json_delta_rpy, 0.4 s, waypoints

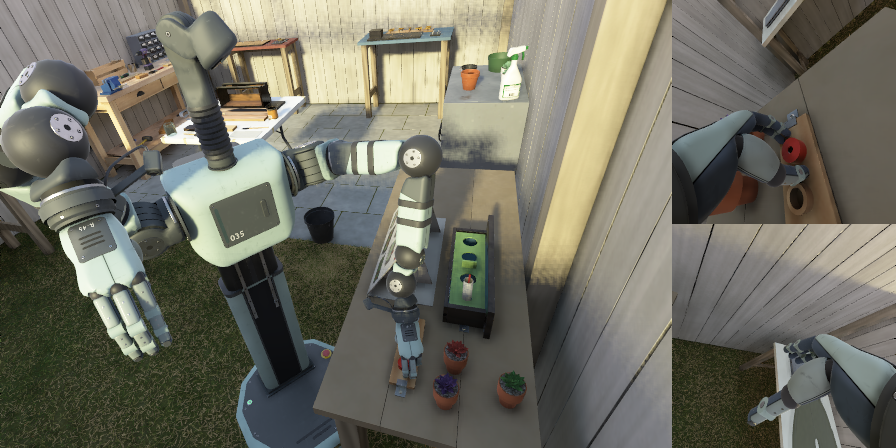R 497 -211 1396, 0 0 -100, 100 0 0, 81, tips 13 -10 103, 18 89 104, 3 90 105, -11 90 102. L 466 183 872, 0 -1 -100, -88 47 0, 44, tips 13 -11 104, 20 -67 105, 5 -67 105, -8 -34 56. Base. Camera 857 -151 1693, -71 37 -60, 53 84 -12

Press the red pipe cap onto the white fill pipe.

{"right": {"position": {"x": 0.3, "y": 0.0, "z": -0.1}, "thumb": {"thumb_x": -0.1, "thumb_y": 0.0, "thumb_z": 0.0}}, "left": {"position": {"x": -0.2, "y": 0.4, "z": -0.7}, "rotation": {"roll": -0.3, "pitch": 0.4, "yaw": -0.5}, "grip": 0.32, "thumb": {"thumb_x": 0.0, "thumb_y": -10.8, "thumb_z": 0.0}, "index": {"index_x": 0.0, "index_y": 10.0, "index_z": 0.0}, "middle": {"middle_x": 0.0, "middle_y": 9.8, "middle_z": -0.2}, "ring": {"ring_x": 0.0, "ring_y": 0.0, "ring_z": 0.7}}, "base": {"forward": -0.2, "left": 0.4, "turn_left": 0.0}}
